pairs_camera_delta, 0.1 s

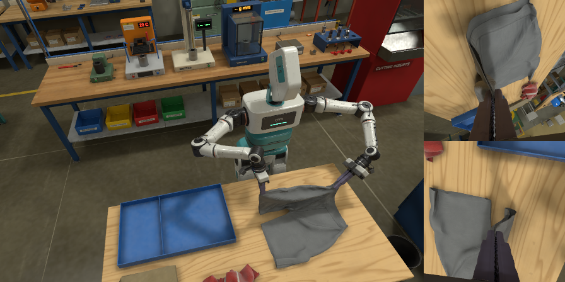R 261 259 1331, 23 77 60, -22 -56 80, 2. L 679 249 1427, -68 71 18, 22 44 -87, 4. Base. Camera 1386, -4 -71 -70

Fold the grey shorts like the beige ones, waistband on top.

R: position x=+7 y=+15 z=-19 rotation rx=-3.5 ry=+0.0 rz=+1.0 grip=-2 | L: position x=+4 y=+10 z=-12 rotation rx=+3.1 ry=-3.9 rz=-2.0 grip=+1 | base forward=+0 left=+0 turn_left=+0.0
